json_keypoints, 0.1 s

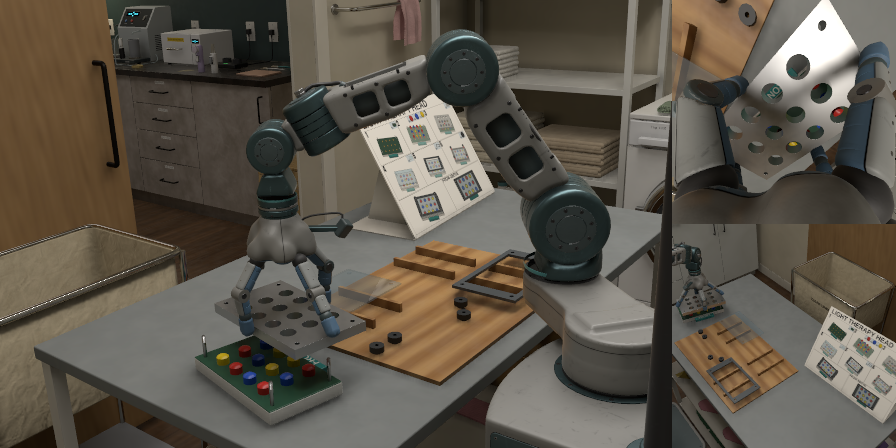R 530 127 108, 0 -1 -100, 22 97 -1, 124, tips 0 -71 158, 115 0 146, 0 72 158, -115 0 146. Base. Camera -276 959 634, 61 -73 -32, -78 -63 -5
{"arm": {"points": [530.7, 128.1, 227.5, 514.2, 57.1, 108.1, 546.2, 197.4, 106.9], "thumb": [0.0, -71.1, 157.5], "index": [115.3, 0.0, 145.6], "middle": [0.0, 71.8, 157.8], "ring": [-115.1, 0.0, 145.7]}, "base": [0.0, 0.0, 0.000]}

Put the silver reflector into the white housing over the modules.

{"arm": {"points": [537.2, 166.6, 219.5, 521.8, 103.7, 99.6, 552.7, 229.1, 99.4], "thumb": [0.0, -53.4, 157.5], "index": [108.5, 0.0, 150.3], "middle": [0.0, 44.5, 156.8], "ring": [-108.3, 0.0, 150.5]}}
